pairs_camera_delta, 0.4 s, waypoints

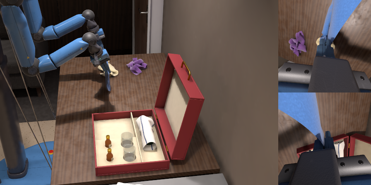R -174 -120 1945, 36 68 64, 90 -43 -5, 6. L -229 -266 2179, 32 83 45, -94 34 3, 2. Base. Camera 1172, 1 -85 -53

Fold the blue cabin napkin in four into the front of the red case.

R: position x=-48 y=+25 z=+6 rotation rx=-2.2 ry=-2.7 rz=+2.2 grip=-1 | L: position x=-48 y=+25 z=+8 rotation rx=+2.0 ry=-1.6 rz=+3.0 grip=-2 | base forward=+0 left=+0 turn_left=+0.0
